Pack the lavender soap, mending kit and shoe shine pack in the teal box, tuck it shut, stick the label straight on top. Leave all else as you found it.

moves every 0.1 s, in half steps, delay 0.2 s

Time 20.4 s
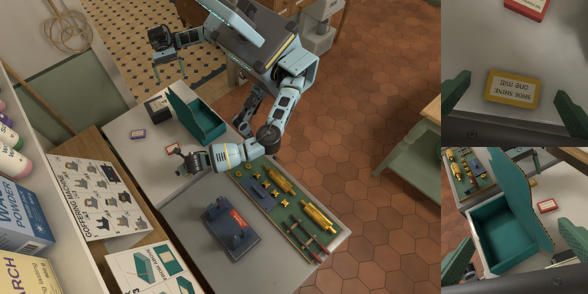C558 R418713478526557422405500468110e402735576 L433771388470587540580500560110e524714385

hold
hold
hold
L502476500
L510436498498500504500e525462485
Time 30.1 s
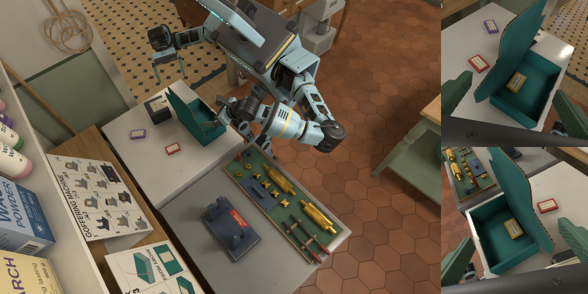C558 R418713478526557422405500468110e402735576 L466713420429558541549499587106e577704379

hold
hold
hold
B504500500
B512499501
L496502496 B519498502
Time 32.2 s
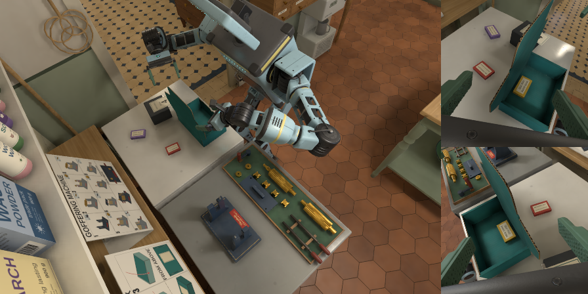C558 R410713473526559424405501468110e396734570 L459713414431557545554499584106e569705375

R428552459514510503500 L424536465508526504500
R436562461512512505500 L427546479506526504500
R438570461510512508500 L434562503500526506500
R438574461510512510500 L441574523496526506500e425530517
R440574463510512510500 L445580528492522504500
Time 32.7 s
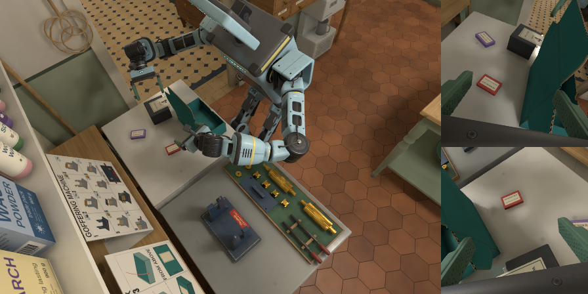C558 R389726461521570432403504475110e394733558 L437723403443550565573493568106e543714375

R438570465510512508500 L447580522490518502500
R435568469510510504500 L445582516492516498500
R431566469508510504500 L443582515492514496500
R429566469508510504500 L442582513490514498500
R435560471510508502500 L446576510490512498500
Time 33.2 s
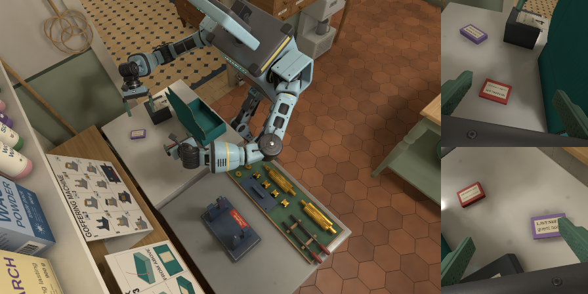C558 R371745451510578438401501484110e395735548 L422745409457553573586498552106e521722382

R459536482 L466548507494508498500
R486512495
hold
R502500500500502502500
hold
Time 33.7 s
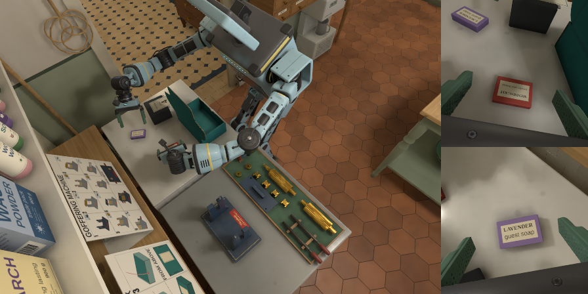C558 R358758445507582443401501489110e396733538 L411760411465557574590500543106e505725392

hold
R498526492
R499554482500502500500 L500500500
R499564480
R499556482500502500500
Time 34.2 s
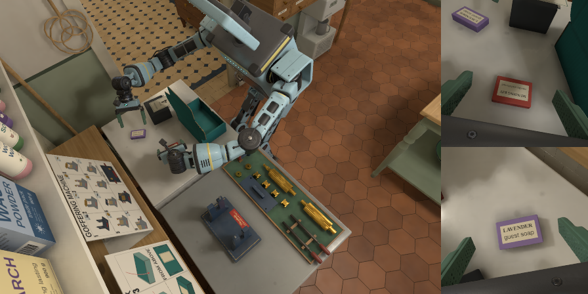C558 R358760445506582443400500490110e396734538 L412759411465557574590500543106e505725392

R499544484
R501532486
R502518494
hold
hold
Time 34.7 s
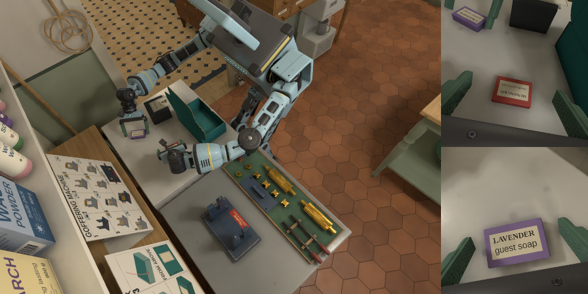C558 R358774440505582443400500491110e399739534 L411760411464557574590500543106e505725392

R500500500
R500500500500500500461
hold
R500500500
hold
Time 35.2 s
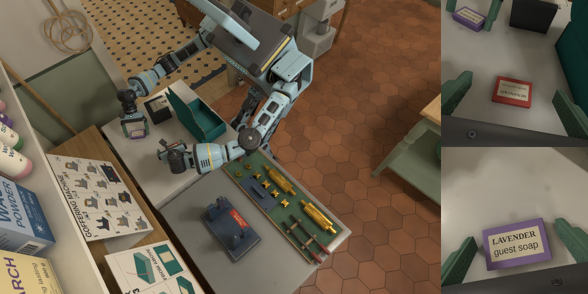C558 R358775440505582443400500492096e399739534 L411760411464557574590500543106e505725392

hold
hold
R500494502500500500492
R498468510
R501436520500502498500
R510422540500506494500
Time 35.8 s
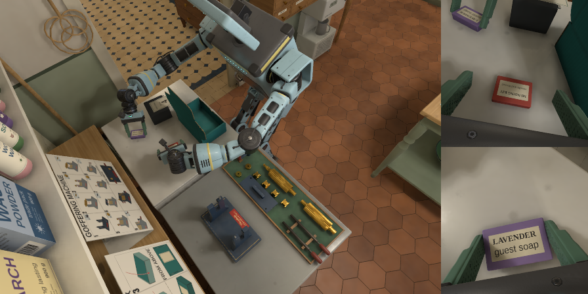C558 R358774440505582443400500492077e399739534 L411760411464557574590500543106e505725392

R520422555501510488500
R527426569503514484500
R533428575503516480500
R541434578503518480500e495496564
R547438578505518484500
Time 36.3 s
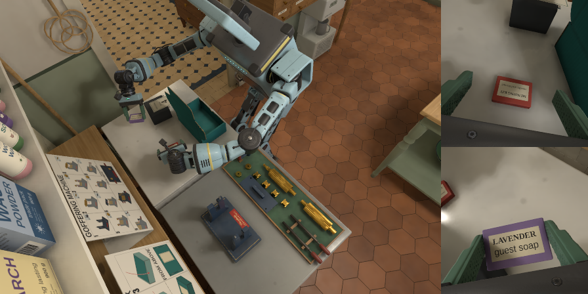C558 R363753454507582443400509501077e395734546 L411760411464557574590500543106e505725392

R557452578510518490500
R569466577512518495500
R579484573514516501500
R587498564516512507500
R592512550517512511500
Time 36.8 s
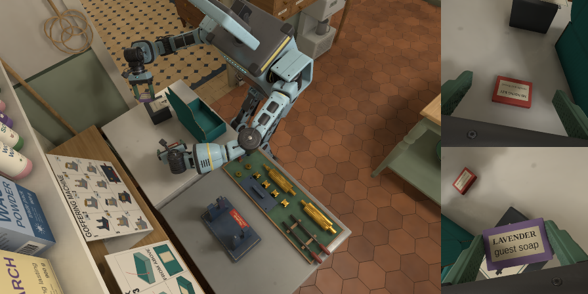C558 R379739475504585448404517520077e395732565 L411760411464557574590500543106e505725392

R596520536515514515500
R599524514511520516500
R598524492507524514500e492504450
R595522466502526510500e485488423
R588520448498528508500e484470399
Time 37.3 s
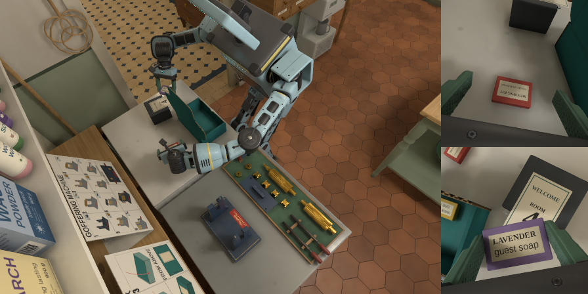C558 R405743484486590459407502537077e396732572 L411760412464557574590500543106e505725392

R579518434494530506500e489462384
R573518425490532506500e498458374
R569516421488532505500e510452369
R569514419488530505500e522446369
R567514419488530505500e538442368
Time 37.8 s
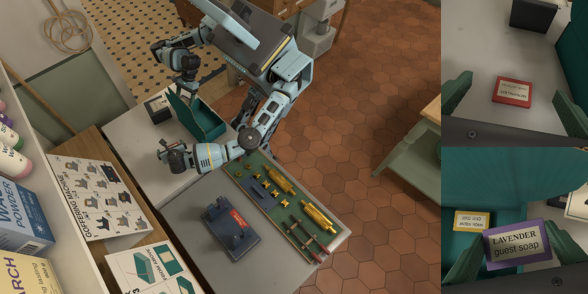C558 R427749467467587462421497561077e393724544 L411760411465557574590500543106e505725392

R563514425488530505500e547442382
R538508456492518502500e533464430
R511500485
hold
hold
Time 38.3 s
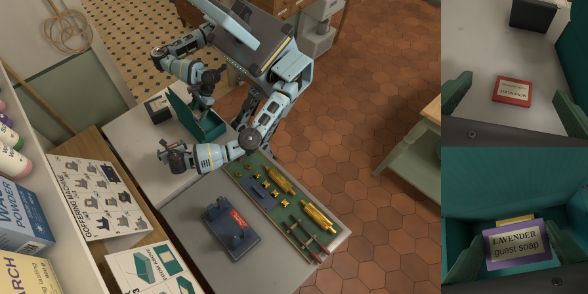C558 R441752449455582464437500578077e402711513 L412760411464557574590500543106e505725392

R490534490500502500500e496490504
R477566481e496500506
R471572479500502500500
R475564483
R485550489500502500500
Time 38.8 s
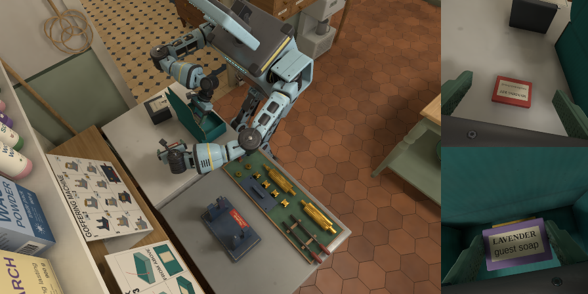C558 R437761447455582464438500578077e401710513 L412760411464557574590500543106e505725392

R494536494500502500519
R500518498
R500508500
hold
R500504500
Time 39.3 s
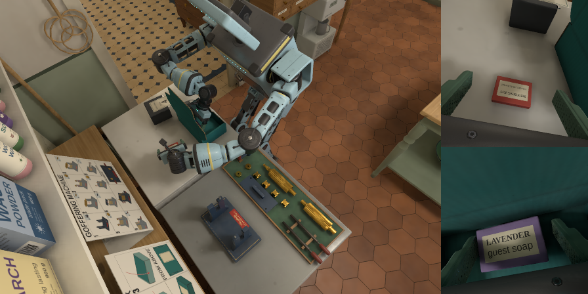C558 R435771445454582465439500579096e402717514 L412759412464557574590500543106e505725392

hold
hold
R504466506 L497526514
R509432512e494460502 L493550526
R511416524500498500500e494448506 L491556530
R509412534500494500460e489448519 L491550528
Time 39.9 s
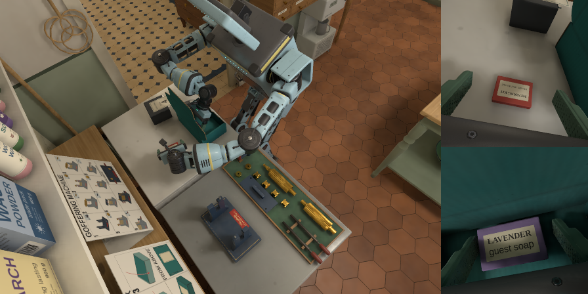C558 R435769445455582465439500579096e401716514 L411762412464557574590500543106e505726392

R498418536498482498460e478454545 L491542524
R483430533498470498460 L493532518
R473444529498466498460 L494516510
R469454525496464498463
R469458523494464498500
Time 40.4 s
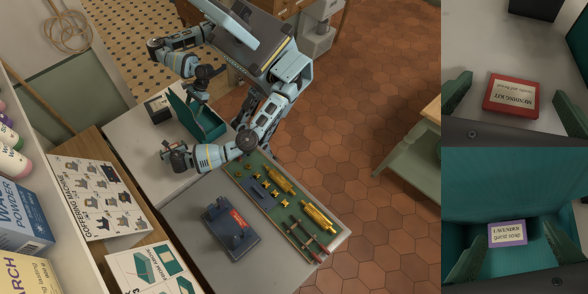C558 R435746453460582458429502570067e396703524 L409774420465557574590500543106e503733396

R471456523494464500500
R473454523492464500500
R475454525488466501500
R475456525486466503500e500500600
R477456525484466505500e508498594
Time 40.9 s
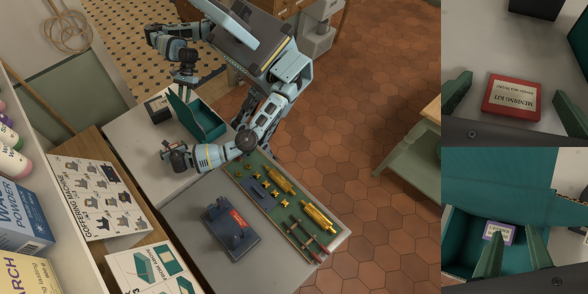C558 R427733460478579443409505542030e391701551 L409775420464557574590500543106e503733396

R479458525484468505500
R481462527484468503500
R483466527486466503500
R487470529486466503500
R489474530486466503500
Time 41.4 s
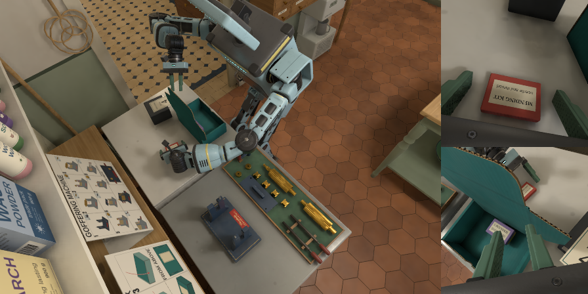C558 R421722468496569428401505511030e393702576 L409775420464557574590500543106e503733396

R489478532486466503500
R489478532486466503500
R491480530488468503500
R495488518492480502500
R498496506498492500500
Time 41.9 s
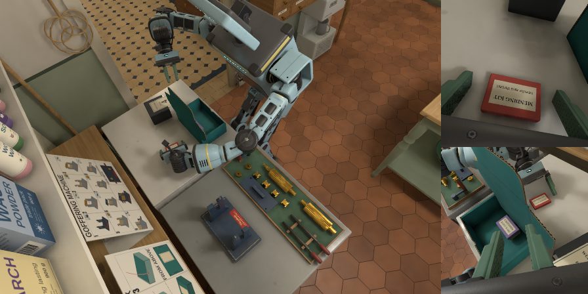C558 R418714476519559422402502478030e399705592 L409775420464557574590500543106e503733396

hold
hold
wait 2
L500500500500500500460
L500500500500500500460
L500500500500500500460
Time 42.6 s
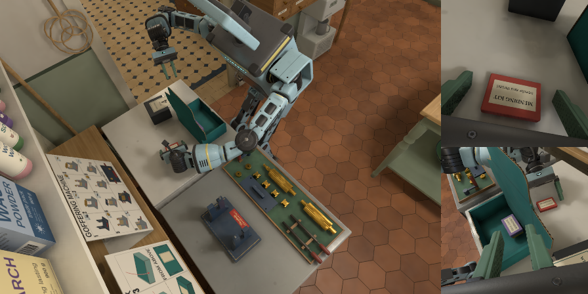C558 R417713479525557422405500469030e400706595 L409775420465557574590500543106e503733396

L500500500500500500470
hold
hold
L502482496
L507450488500500500493
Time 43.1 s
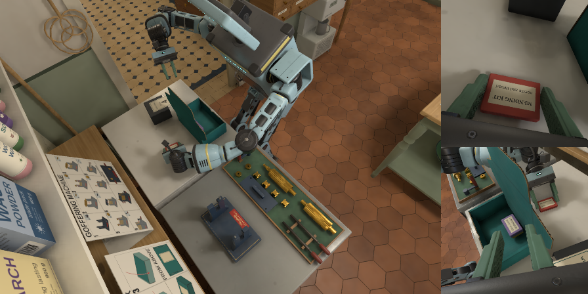C558 R417713479525557422405500469030e400706595 L409775420465557574590500543069e503733396

L525434473498494496500
L552442462494486492500
L574456453491480488500e595464436
L586466446489474486500
L590470444489472484500
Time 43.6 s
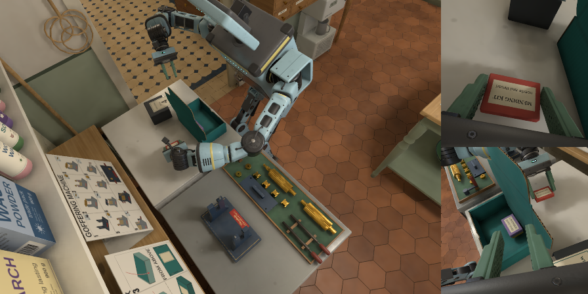C558 R417713479525557422405500469030e400706595 L415763415462561570588499548069e511728388

L592474446489472482500
L592474446487472483500
L594474448487472485500
L594474454491470484500
L591474464493468484500
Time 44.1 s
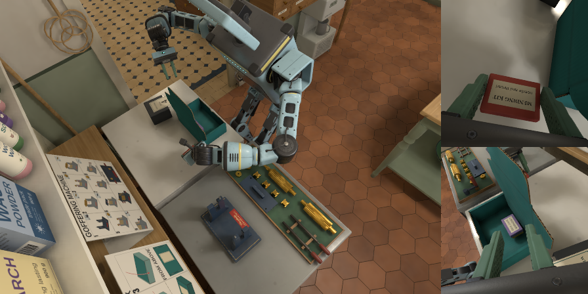C558 R417713479525557422405500469030e400706595 L439755399456574551571494570069e540717376

L581478482495466488500
L570482505502464492500e582476508
L550488534508466498500
L525496565514468503500
L500506586518468507500
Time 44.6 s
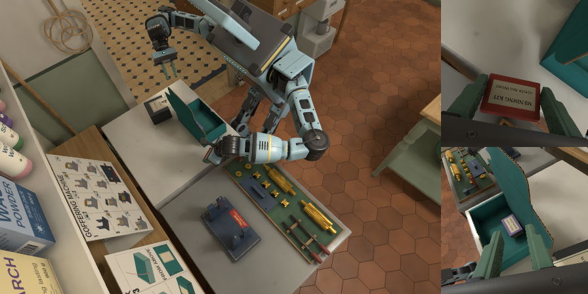C558 R417713479525557422405500469030e400706595 L463749392451581532544491589069e566709375

L482508595517468511500
L474508591511468512500
L472506583504466510500
L469504571500464508500e430526491
L465504564498462506500
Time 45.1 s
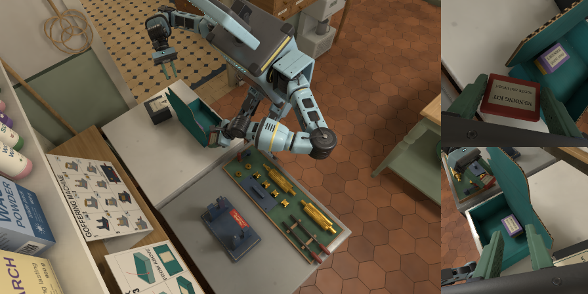C558 R417713479525557422405500469030e400706595 L463750414437574524516482597069e570710376

L464504556494462504500
L464502550492462504500
L464502546490462504500
L466504544490462502500e357502534
L468504541488462501500e358492546
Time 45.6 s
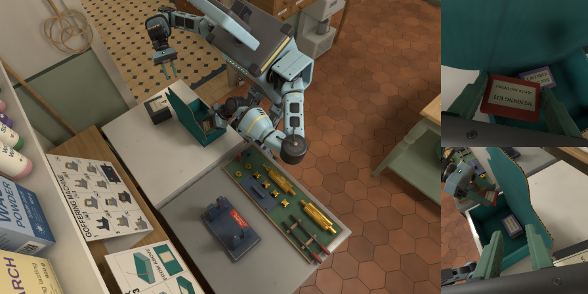C558 R417713479525557422405500469030e400706595 L454751432429570497482487597069e543718375

L468502539488464501500e365494564
L468502541488464501500e373482572
L470502543488464501500e381460579
L478502535490470500500e411462570
R500500500 L489500519e458478538
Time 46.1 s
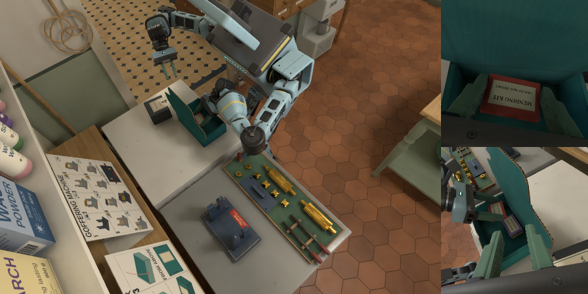C558 R417713479525557422405500469030e400706595 L444751443434567465450496586069e506717390

hold
hold
L502500498500500500500
L500500500
hold
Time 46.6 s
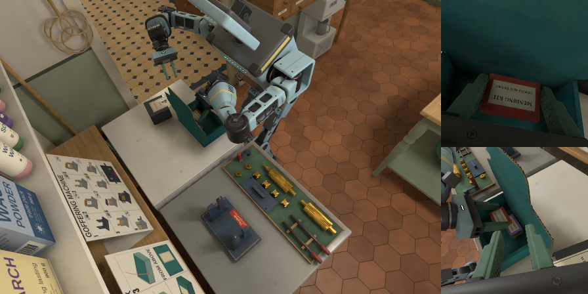C558 R417713479525557422405500469030e400706595 L441751448439564453439500579069e494711399

L496514496e502496498
L485540487502498498500e502486498
L479556481e500482500
L483552483502498498500e498484502
L490542490e496480502
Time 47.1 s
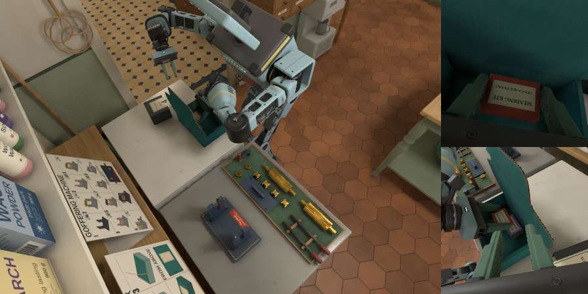C558 R417713479525557422405500469030e400706595 L440755446440565453438500579069e494710399

L496534496e494484504
L498524498500500500519e496496502
hold
L500506500
hold
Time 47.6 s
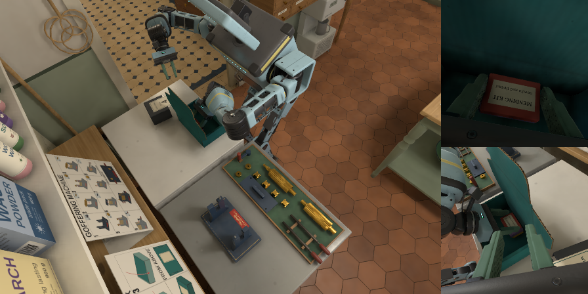C558 R417713479525557422405500469030e400706595 L437766444441565452437500578071e493706400

hold
hold
L506468504
L514434505500500500464
L530418505502504498500
L540412502502508498500e531444477
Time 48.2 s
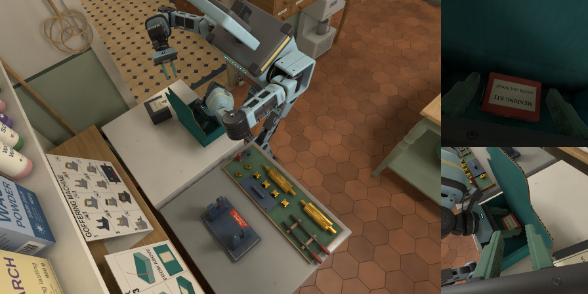C558 R417713479525557422405500469030e400706595 L438764444441565453437500578088e493705400

L532408489504516498500e554436464
Re500498500 L519406473504524496500e582440448
L514406465506530498500e604450441
L516410463506532498500e614464443
L518416461506534500500e620478451
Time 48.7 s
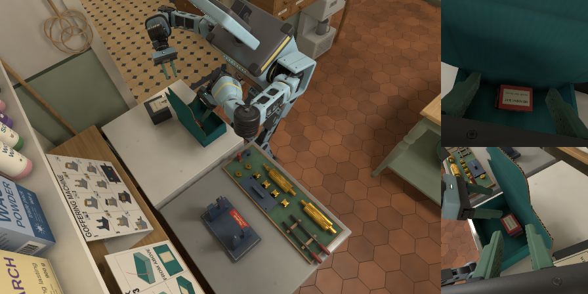C558 R417713479525557422405500469030e400706595 L445739442437568462447499585080e506690391

L522428461504536502500
L526438463502536504500
L528450465502536506500
L531464467502536506500
L531472469500536506500
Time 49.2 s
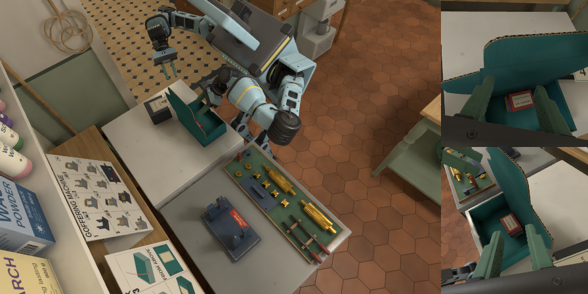C558 R417713479525557422405500469030e400706595 L451718432429569487477494597052e537686378

L529478471500536508500
L527484475498534508500e580524500
L525492479498534508500
L523498481496536508500
L519506483496536508500
